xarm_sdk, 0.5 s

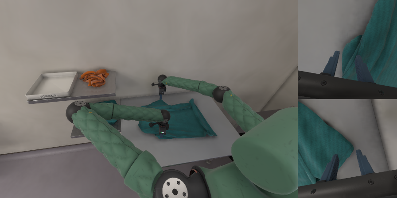R 983 102 64, 2 0 -100, 99 -13 2, 41. L 550 172 65, 0 0 -100, 99 -16 0, 37. Base. Camera -29 343 966, 73 -9 -67, -11 -99 2
right.set_servo_cartesian([982.6, 102.2, 64.0, 178.9, -0.2, 82.4])
right.set_gripper_position(315)
left.set_servo_cartesian([550.3, 171.9, 65.2, -180.0, -0.3, 80.8])
left.set_gripper_position(289)
base.move(0.0, 0.0, 0.0)

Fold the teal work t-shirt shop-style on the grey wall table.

right.set_servo_cartesian([982.7, 102.3, 18.5, 179.9, 0.3, 84.2])
left.set_servo_cartesian([550.4, 170.7, 17.1, -179.9, -0.2, 78.3])
